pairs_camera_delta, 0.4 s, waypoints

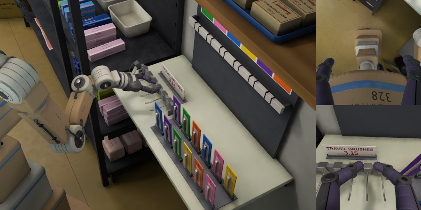R -10 -79 1441, 76 6 64, 46 66 -60, 17, tips 0 -17 146, 0 17 147. L -477 -300 1214, -1 68 73, 89 34 -30, 126, tips 0 75 146, 0 -74 147. Base. Camera 1124, 1 -68 -73

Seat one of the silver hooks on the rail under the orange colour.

R: position x=+15 y=+51 z=+67 rotation rx=-0.2 ry=-0.3 rz=-0.3 grip=-1 thumb thumb_x=+0 thumb_y=+0 thumb_z=+0 index index_x=+0 index_y=+0 index_z=+0 | L: position x=+0 y=+0 z=+0 | base forward=+0 left=+0 turn_left=+0.0
